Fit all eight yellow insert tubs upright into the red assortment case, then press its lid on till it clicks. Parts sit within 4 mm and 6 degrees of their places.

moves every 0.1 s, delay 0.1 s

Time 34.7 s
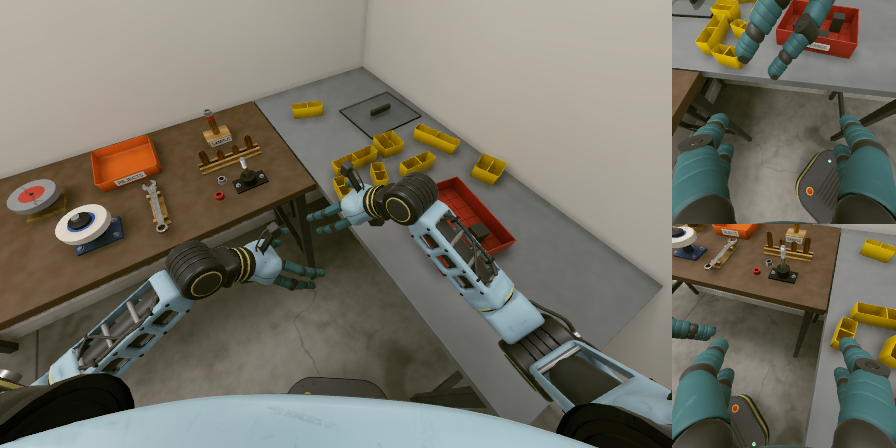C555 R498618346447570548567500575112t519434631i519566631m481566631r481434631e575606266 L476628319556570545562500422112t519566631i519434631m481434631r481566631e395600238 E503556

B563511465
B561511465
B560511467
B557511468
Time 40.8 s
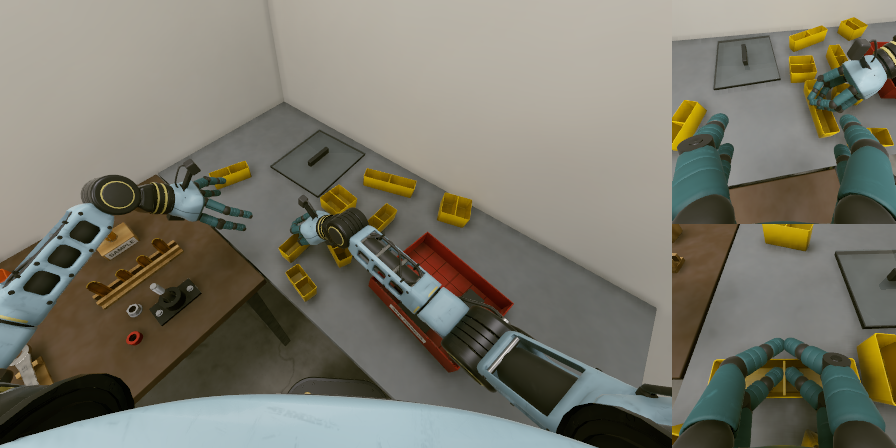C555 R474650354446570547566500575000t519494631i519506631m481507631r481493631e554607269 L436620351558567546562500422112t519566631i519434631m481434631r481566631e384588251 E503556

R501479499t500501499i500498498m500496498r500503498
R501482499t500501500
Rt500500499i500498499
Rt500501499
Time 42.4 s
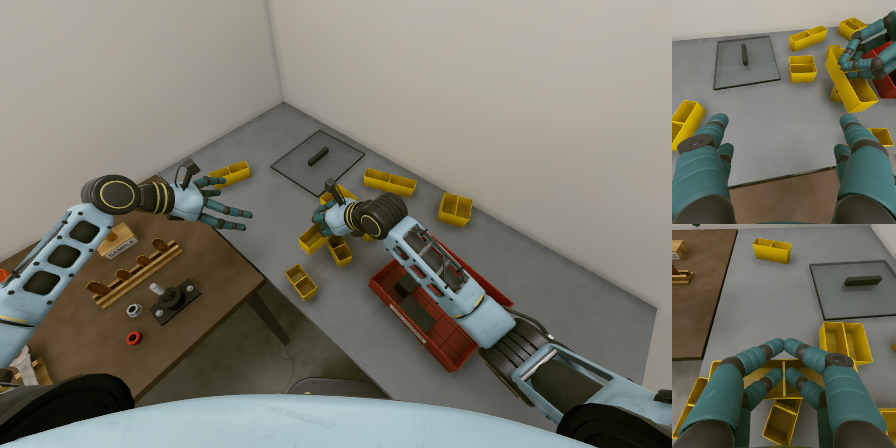C555 R495632348449570550570500571000t519494630i519507630m481508631r481492631e572609263 L435620350558567546562500422112t519566631i519434631m481434631r481566631e384588251 E503556

R565499482499505499500
R566500482500505499500
R566501482500505499500
R566502482500504499500
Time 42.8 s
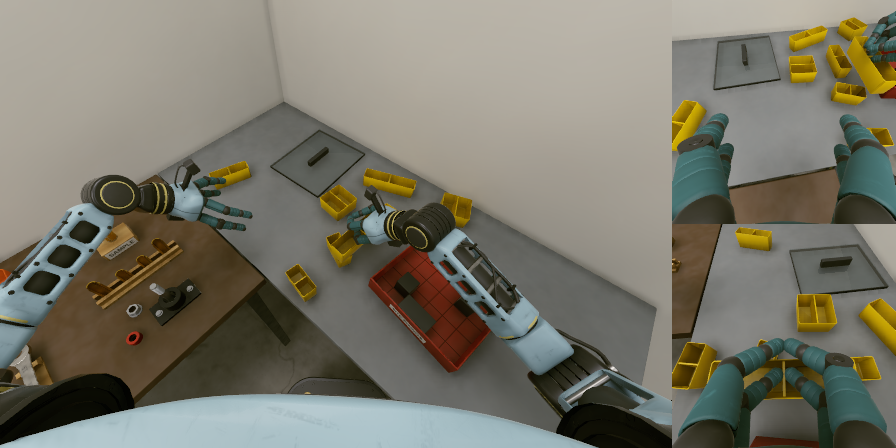C555 R516632343453570553574499567000t519494630i519507630m481508631r481492631e587607252 L435620351558567546562500421112t519566631i519434631m481434631r481566631e384588251 E503556

R565503482499504499500
R561504483499504499500
R555505485499504499500e536476473
R546506488
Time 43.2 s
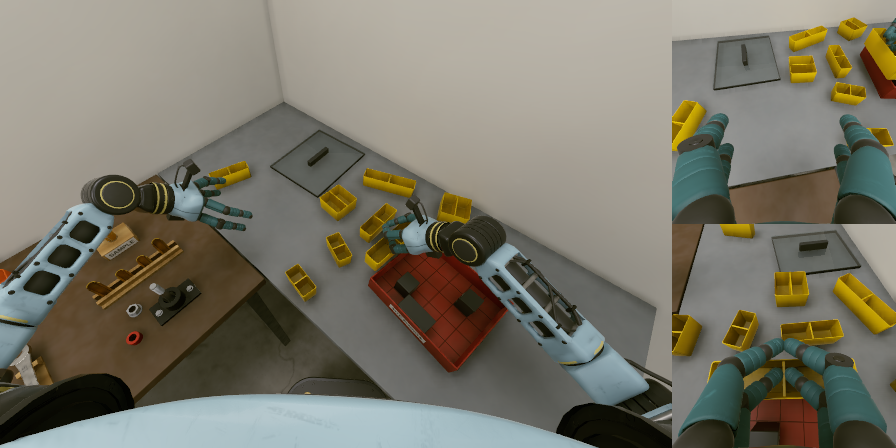C555 R536633337456571554577499564000t519494630i519507630m481508631r481492631e600600242 L435620351558567546562500422112t519566631i519434631m481434631r481566631e384588251 E503556

R535507490500502500500
R524506493
R514504496500501500500
hold
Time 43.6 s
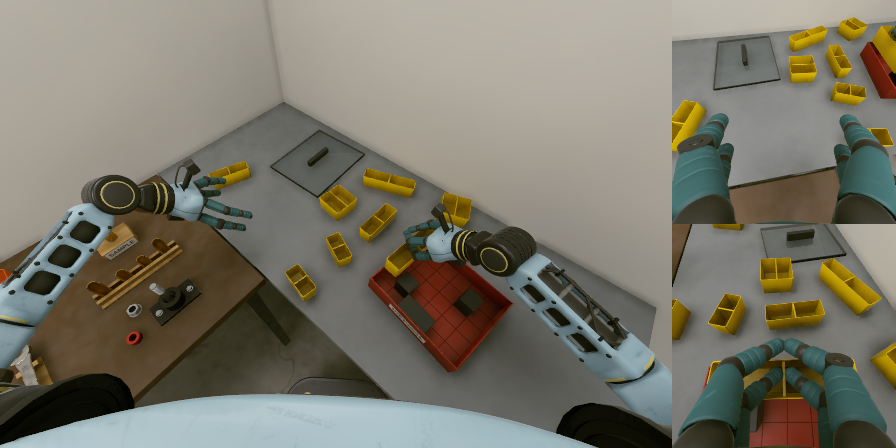C555 R546635335456571555578500563000t519494630i519507630m481508631r481492631e606595237 L435620351558567546562500422112t519566631i519434631m481434631r481566631e384588251 E503556

R502500499
hold
hold
hold
hold
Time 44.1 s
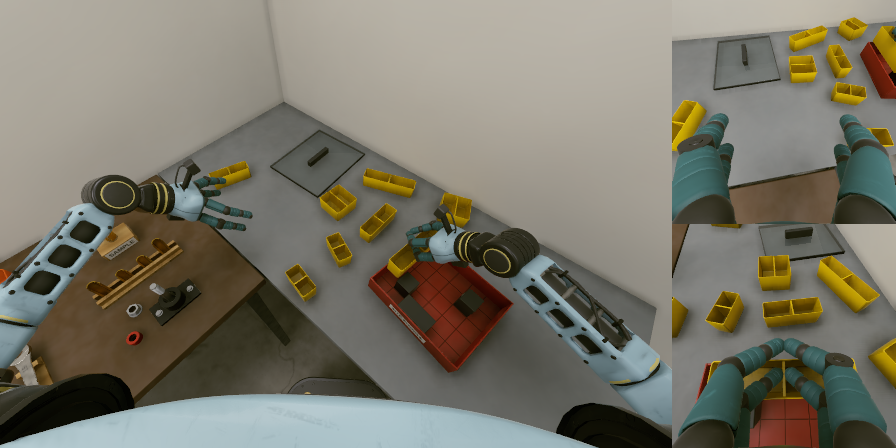C555 R546635335457571555578499562000t519494630i519507630m481508631r481492631e606595237 L435620351558567546562500422112t519566631i519434631m481434631r481566631e384588251 E503556

R499500499
hold
hold
hold
R500501499500501499500
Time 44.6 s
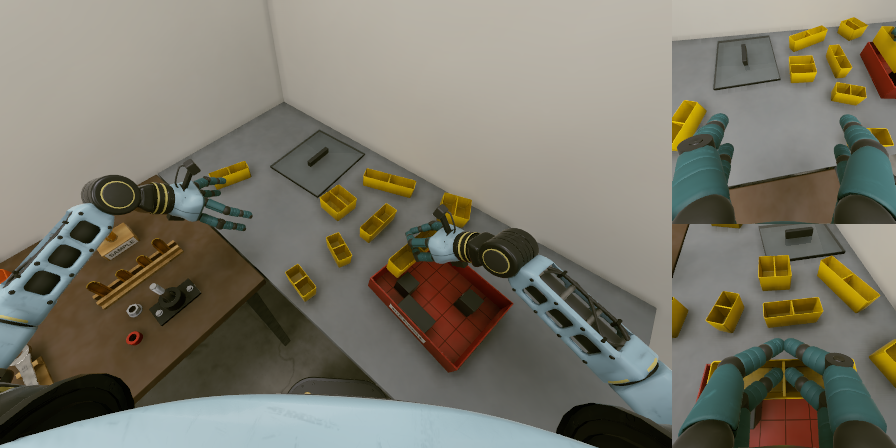C555 R546636335457571555578499562000t519494630i519507630m481508631r481492631e606595237 L435620351558567546562500422112t519566631i519434631m481434631r481566631e384588251 E503556

R501502500
R500504500
R501506499500501500500
R500508499
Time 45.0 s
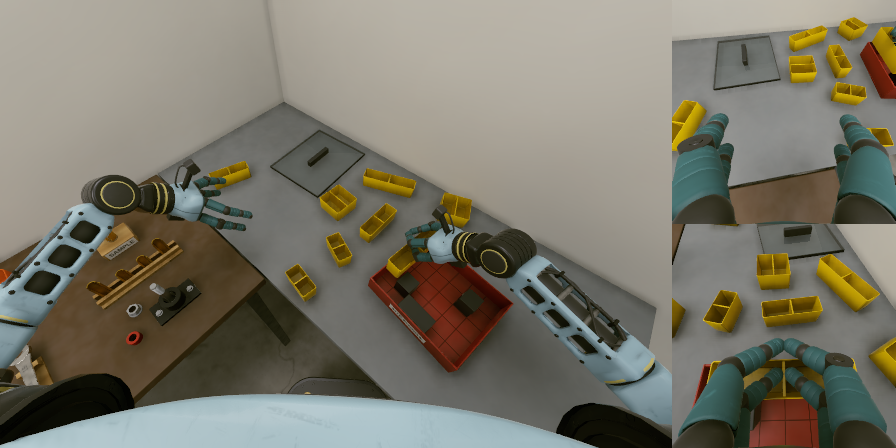C555 R546637335458572555579499561000t519494630i519507630m481508631r481492631e605596237 L435620351558567546562500422112t519566631i519434631m481434631r481566631e384588251 E503556

R500510498
R500510499
R500509499
R500506499
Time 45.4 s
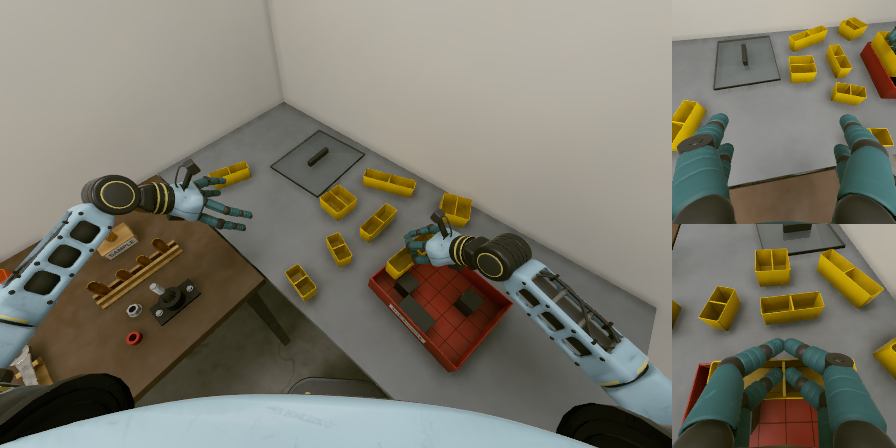C555 R546640335458572556579499561000t519494630i519507630m481508631r481492631e604597236 L435620351558567546562500422112t519566631i519434631m481434631r481566631e384588251 E503556

hold
hold
hold
hold
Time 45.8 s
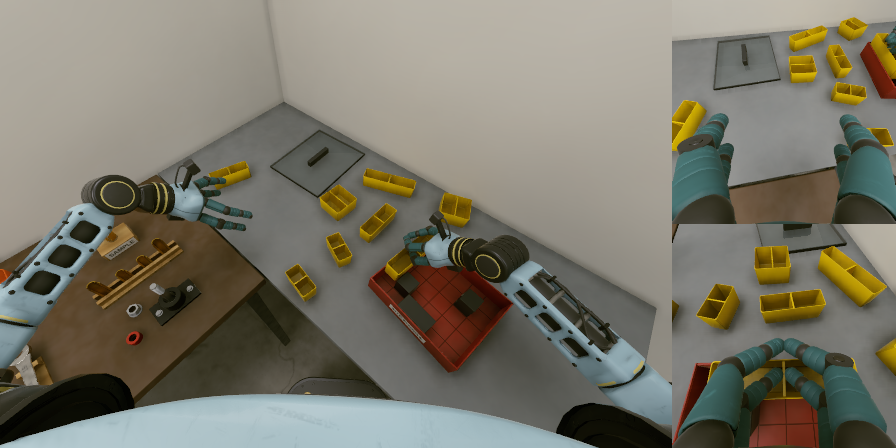C555 R546641335458572556579499561000t519494630i519507630m481508631r481492631e604597236 L435620351558567546562500422112t519566631i519434631m481434631r481566631e384588251 E503556

hold
R501505499 L509500493t500488500i500512500m500512500r500488500
R501511499 L518502486
R501518499 L530505477t500489500i500511500m500511500r500489500
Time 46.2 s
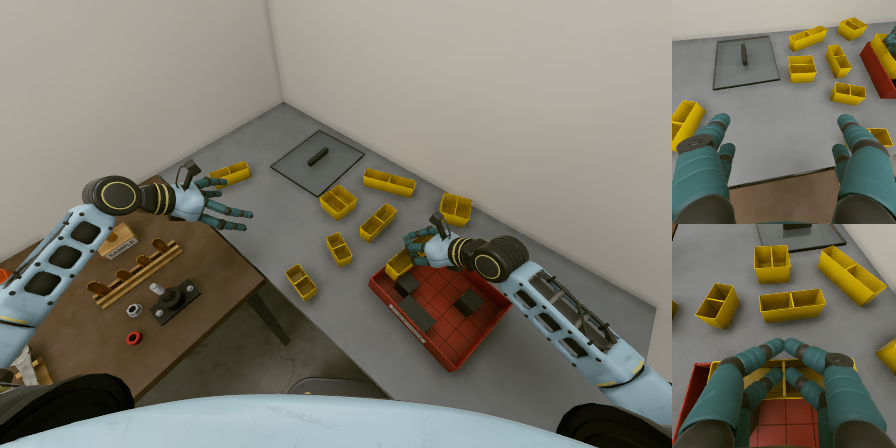C555 R546642335458572556579499561000t519494630i519507630m481508631r481492631e604597236 L438620349558567546562500422099t519557632i519442632m481442632r481558632e384589250 E503556

R501520499 L539507470t500489499i500510499m500510499r500490499
R501519499 L545511466499500501500t500489500i500511500m500511500r500489500
R501515499m500496498 L548514463t500489500i500511500m500511500r500489500
R501510499t500499500i500500499m500499499r500501499 L550518463t500488500i500512500m500512500r500488500
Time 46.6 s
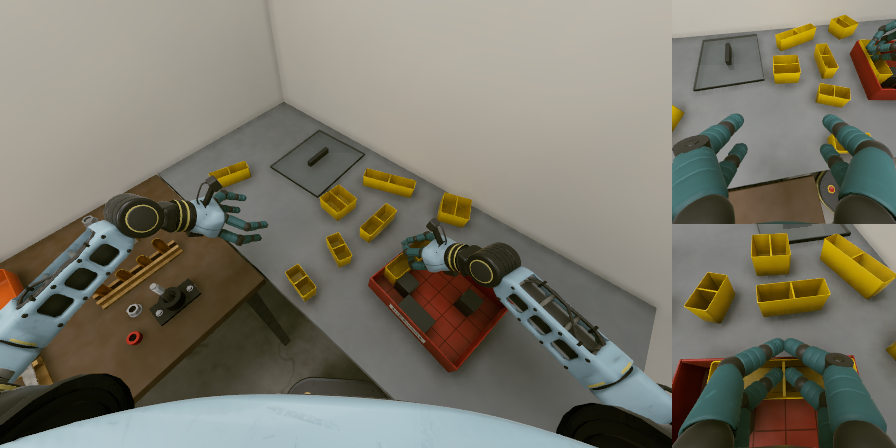C555 R546649335458572556579499561000t519494630i519507630m481508631r481492631e602599236 L451624339557568546562500422075t519545631i519453631m481453631r481547631e385591246 E503556

R501507499t500494501i500505501m500504500r500496500 L550521463499501500500t500488500i500511500m500511500r500489500
R501503499t500491501i500508501m500508500r500493500 L548523464t500488500i500511500m500511500r500489500
R500499499i500508501m500508500r500492500 L546525465499501501500t500488500i500512500m500512500r500488500
R500487500t500495500r500495500 L541524468t500488500i500512500m500512500r500488500
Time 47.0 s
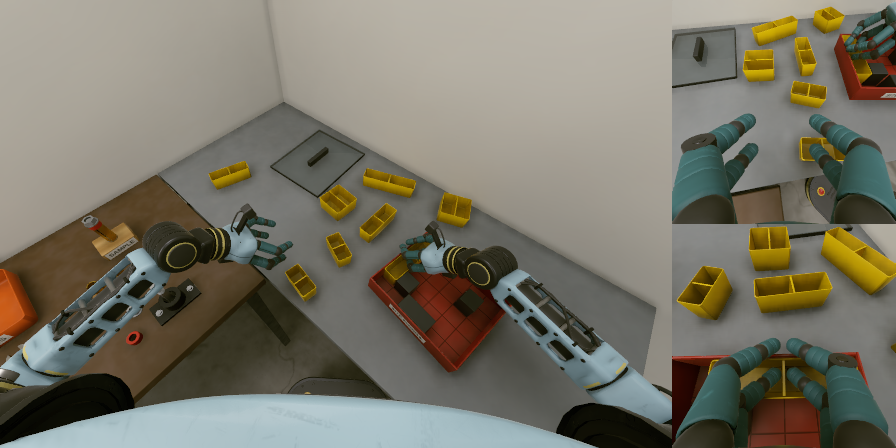C555 R546650335458572556579499561011t519486631i519513631m481514631r481487631e601599236 L466632328557569545562500421048t519531631i519466631m481466631r481534631e391597241 E503556

R497476502 L535522473t500488500i500512500m500512500r500488500
R488467512501499501500m500501500 L528519478t500489500i500512500m500513500r500488500
R476465523502499502500 L521515483t500495500i500511500m500511500r500489500
R464472536503498503500 L513509490t500496500i500506500m500506500r500494500
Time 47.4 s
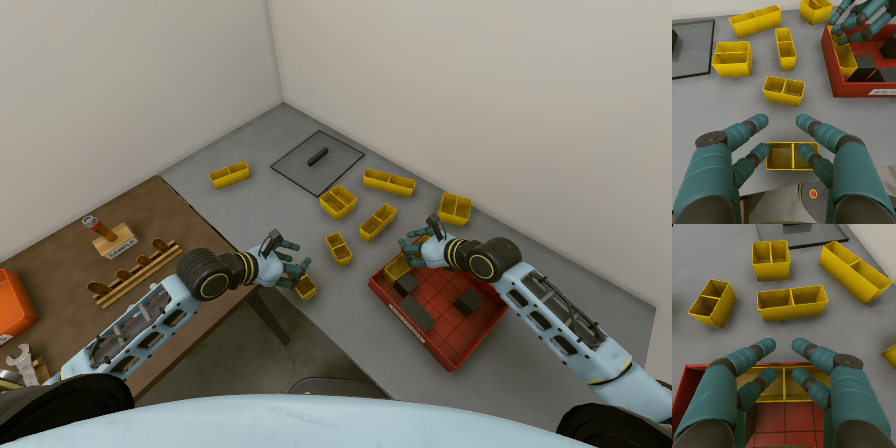C555 R543642339457571556579499562016t519484631i519516631m481516631r481484631e601600240 L476638320557569545562500421022t519518631i519479631m481480632r481521631e397602237 E503556

R456481543504498503500 L505505495i500502499m500502499r500498499
R451490547504497504500 L501502498t500494499i500506498m500506498r500494498
R449494549505497504500 Lt500499500i500502500m500502500r500498500
R449497549505497504500 Lt500501500
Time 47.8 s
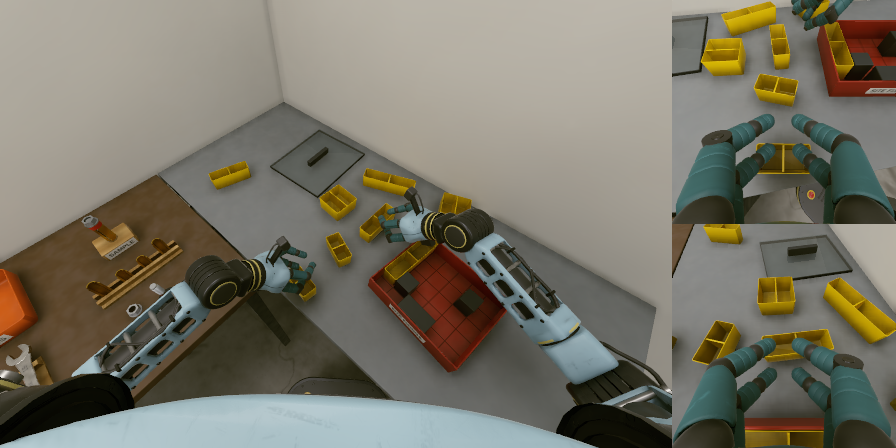C555 R529637354453567557577500564016t519484631i519516631m481516631r481484631e589605254 L478640319557569545562500421013t519514631i519484630m481485630r481516630e398603235 E503556

R449499549505497504500
R450500549505497504500
R451501548505498504500
R455502544505498504500
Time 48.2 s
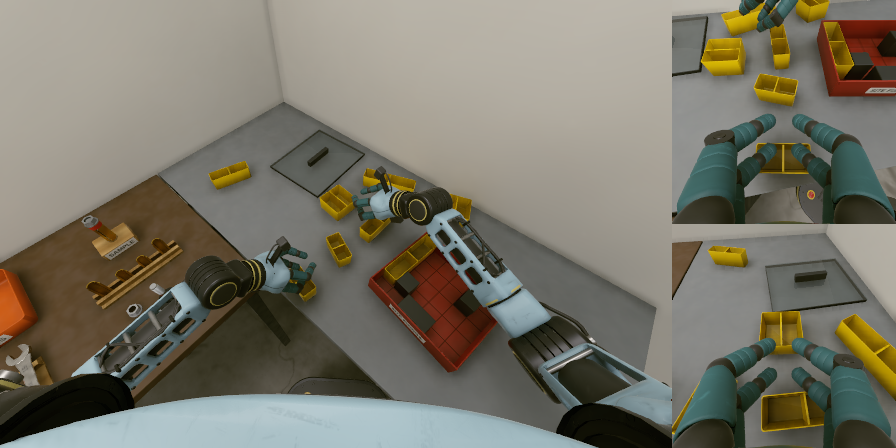C555 R512637370448562559575500566016t519484631i519516631m481516631r481484631e574605269 L478640319557569545562500421016t519516631i519484631m481484631r481516631e398603235 E503556

R460504538504498503500
R468505530503499502500
R477506522
R486504513502500501500
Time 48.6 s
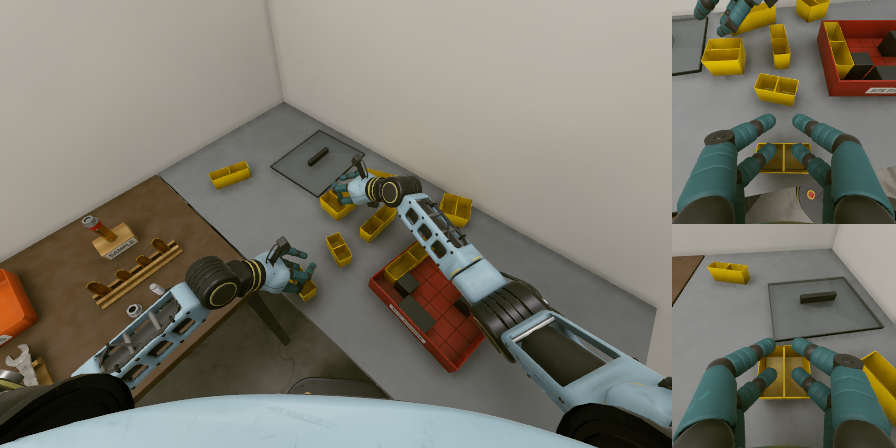C555 R501639382445558560574500568016t519484631i519516631m481516631r481484631e562600279 L478640319557569545562500421016t519516631i519484631m481484631r481516631e398603235 E503556

hold
hold
hold
hold
R501500499
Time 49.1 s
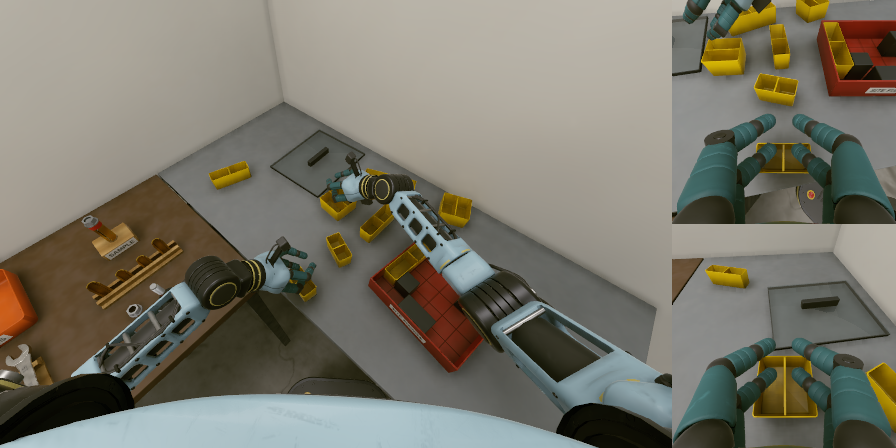C555 R499639384445557560574500568016t519484631i519516631m481516631r481484631e560599280 L478640319557569545562500421016t519516631i519484631m481484631r481516631e398603235 E503556

hold
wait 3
R501507499 L500500499
R501514499
R501521499
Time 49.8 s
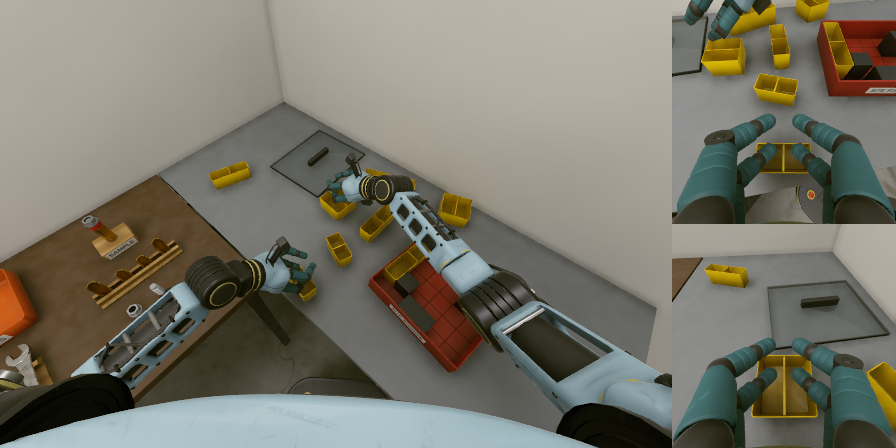C555 R499641384445557560574500568016t519484631i519516631m481516631r481484631e559599281 L478640319557569545562500421016t519516631i519484631m481484631r481516631e398603235 E503556

R501523498t500505500i500495500m500496500r500504500
R500521498
R501518498t500505500i500495500m500496500
R501512499t500505500i500495500m500496500r500504500
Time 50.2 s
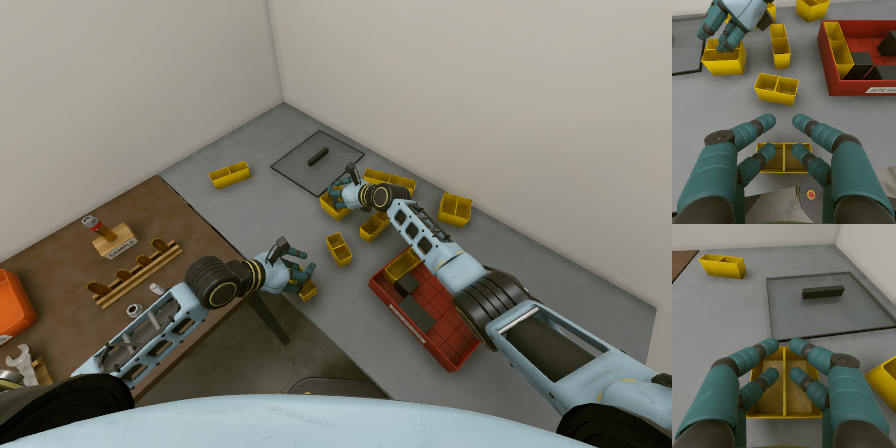C555 R499649384445557560574500568007t519489631i519512631m481513631r481487631e557599281 L478640319557569545562500421016t519516631i519484631m481484631r481516631e398603235 E503556

R501508499t500505500i500495500m500496500r500504500
Rt500505500i500495500m500496500
R501501499t500505500i500495500m500496500r500504500
R500495499t500503500m500496500r500504500
